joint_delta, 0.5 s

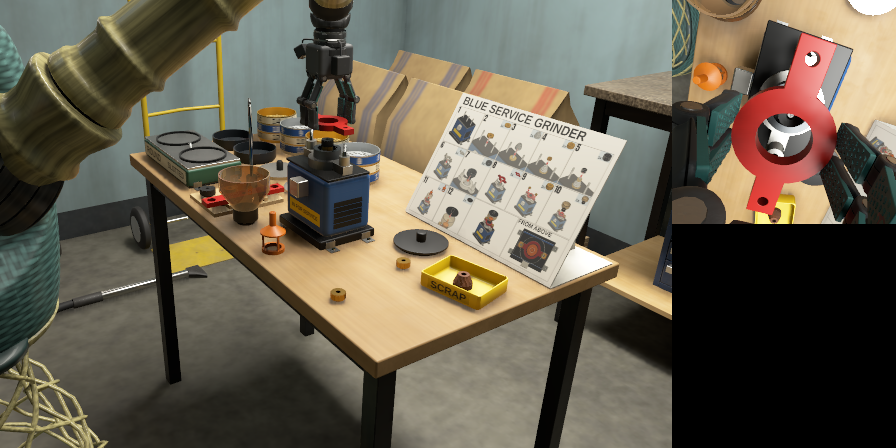R joints 135 26 46 100 -51 -69 -32, 736 -100 252, -1 -1 -100, 99 -14 -1, 78. Torso joints 558. Base. Camera -152 -1059 611, 63 66 -41, 73 -68 2

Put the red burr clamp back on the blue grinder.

R490493497498493517504496 B500500500
